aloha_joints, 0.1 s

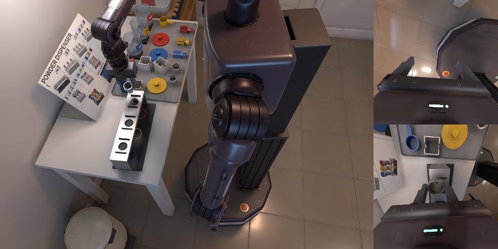R joints 94 43 -111 104 -71 -2 64, 450 -187 934, 0 0 -100, -100 6 0, 43. L joints 16 25 -121 44 -2 -14 118, 116 274 472, 0 0 -100, 0 -100 0, 110. Torso joints 805. Base. Camera 168 521 1807, 4 -50 -87, -100 2 -6
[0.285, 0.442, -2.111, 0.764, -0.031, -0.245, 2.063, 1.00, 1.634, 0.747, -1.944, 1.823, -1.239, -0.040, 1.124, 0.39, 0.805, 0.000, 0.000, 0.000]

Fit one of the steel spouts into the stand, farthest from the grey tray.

[0.287, 0.444, -2.112, 0.770, -0.031, -0.248, 2.062, 1.00, 1.626, 0.606, -1.908, 1.782, -1.259, -0.017, 1.238, 0.30, 0.804, 0.000, 0.000, 0.000]
